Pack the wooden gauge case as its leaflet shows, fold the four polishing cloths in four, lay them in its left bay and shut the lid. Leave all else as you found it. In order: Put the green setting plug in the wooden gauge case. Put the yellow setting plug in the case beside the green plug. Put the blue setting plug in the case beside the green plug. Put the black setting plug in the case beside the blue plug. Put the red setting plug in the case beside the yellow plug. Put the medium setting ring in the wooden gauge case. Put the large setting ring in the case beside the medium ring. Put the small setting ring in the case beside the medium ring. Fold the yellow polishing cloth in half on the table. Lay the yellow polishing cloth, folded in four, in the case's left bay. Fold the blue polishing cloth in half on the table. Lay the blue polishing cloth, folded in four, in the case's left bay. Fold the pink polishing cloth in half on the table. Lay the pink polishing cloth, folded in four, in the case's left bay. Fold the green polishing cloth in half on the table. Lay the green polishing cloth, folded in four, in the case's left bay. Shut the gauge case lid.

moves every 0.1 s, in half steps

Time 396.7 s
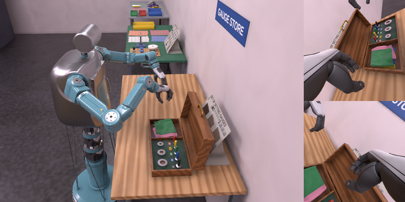C532 R521701568519598510586478547028t516527624i524570625m506569625e451685496 L514718642500600500427500568035t515478624i524428625m506427625e455694713

R569488480503526492500t499497500i500499500m500500501
R569488480503526492500t500497501
R567488480503526492500t500498501i500499501m500499501
R567490482501526492500t500501500i500500501m500499499
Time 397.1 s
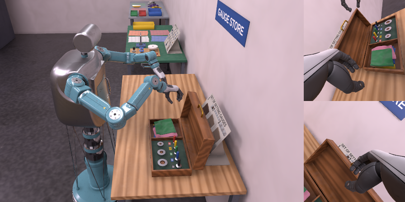C532 R535698564526596508592473529029t515525624i524569625m506569626e455685501 L514718642500600500427500568035t515478624i524428625m506427625e455694713

R569492486502524494500t501509498i500496499m500496498
R571494489502520494500t500501500i500499500m500499500
R572494491502516494500
R572496493500516494500
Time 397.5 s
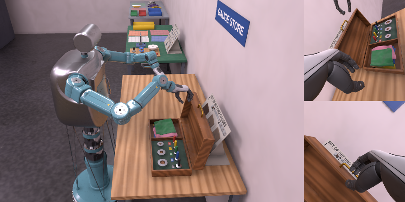C532 R550697561530595506594469516025t515528624i524568626m506568625e460684509 L514718642500600500427500568035t515478624i524428625m506427625e455694713

R572496493500516494500
R572500493500516496500
R572506493500516496500
R562520496500512496500
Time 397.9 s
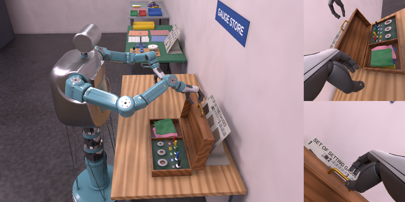C532 R565698560533594502594467505026t515527624i524568626m506568625e466680520 L514718642500600500427500568035t515478624i524428625m506427625e455693713

R548532499
R530532500
R518524501500500498500
R508514501
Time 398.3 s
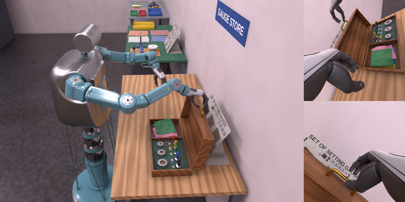C532 R571703560534594501594466504026t515527624i524568626m506568625e468680527 L514717642500600500427500568035t515478624i524428625m506427625e455694713

hold
hold
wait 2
R502506500
R506512500
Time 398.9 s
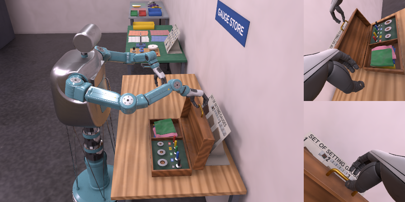C532 R572704560534594501594466504026t515527624i524568626m506568625e468680527 L514717642500600500427500568035t515478624i524428625m506427625e455694713

R508518499
R510522501
R510526501
R508524501
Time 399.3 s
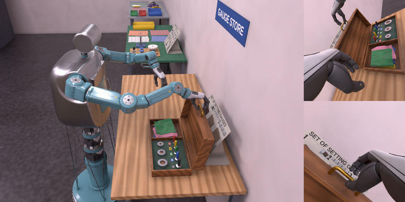C532 R574708560534594502594466504026t515527624i524568626m506568625e468681530 L514718642500600500427500568035t515478624i524428625m506427625e455694713

R506518500
R504512500
R502506500
hold
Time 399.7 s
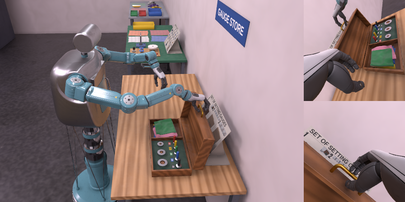C532 R575711560534594501594466504026t515527624i524568626m506568625e468682531 L514717642500600500427500568035t515478624i524428625m506427625e455694713

hold
Rt500502500i500496500m500497500
Rt500504500i500494500m500495500
Rt500504500i500494500m500495500
Rt500504500i500494500m500495500
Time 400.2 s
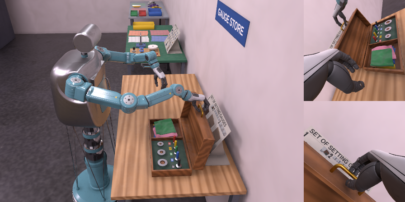C532 R575711560534594501594466504019t515530624i524563626m506564625e468682531 L514717642500600500427500568035t515478624i524428625m506427625e455694713

Rt500504500i500494500m500495500
Rt500504500i500494500m500495500
Rt500504500i500493500m500495500
Rt500504500i500493500m500495500
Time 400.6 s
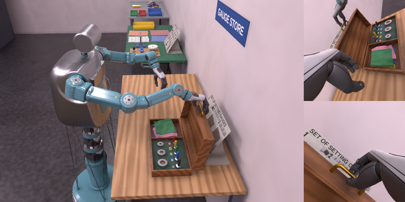C532 R575711560534594501594466504008t516534624i524556626m506558625e468682531 L514717642500600500427500568035t515478624i524428625m506427625e455694713

Rt500504500i500494499m500495500
Rt499500500i500496499m500495500
Rt500503499i499496499m500499499
Rt501512496i498494498m500496497
